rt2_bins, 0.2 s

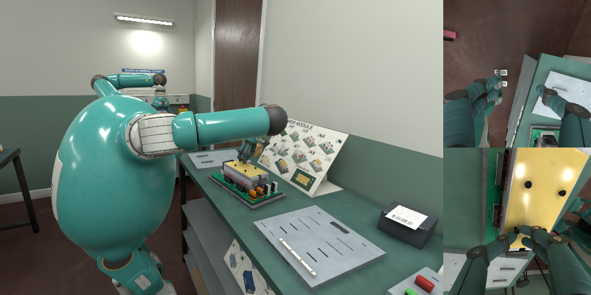R 484 -64 115, -27 16 -95, -94 -27 22, 5, tips 0 -9 145, 12 11 146, -12 14 146. L 267 405 218, -1 0 -100, 100 0 -1, 62, tips 0 41 146, 12 -38 146, -12 -38 146. Base. Camera -145 -787 482, 54 78 -31, 83 -56 2

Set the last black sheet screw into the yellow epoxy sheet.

0 128 128 128 128 128 128 233 128 126 128 128 130 128 128 130 128 128 128 128 128 128 128 130 128 128 128 128 128 128 128 128 128 128 128 128
